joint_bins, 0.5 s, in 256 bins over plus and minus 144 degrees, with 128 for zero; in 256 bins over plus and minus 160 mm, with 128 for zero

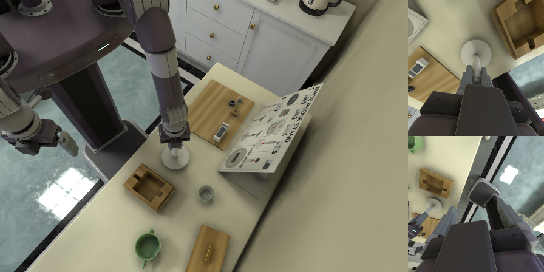R joints 6 9 28 131 1 12 39, 299 -214 1094, 1 0 -100, -71 -70 -1, 94. L joints -16 49 34 76 0 20 -20, 451 75 930, 0 0 -100, -60 -80 0, 20. Torso joints 887. Base. Camera 715 -154 1694, -25 38 -89, 72 69 9

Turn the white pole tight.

128 128 128 128 128 128 128 255 128 128 128 128 128 128 86 0 128 128 128 128
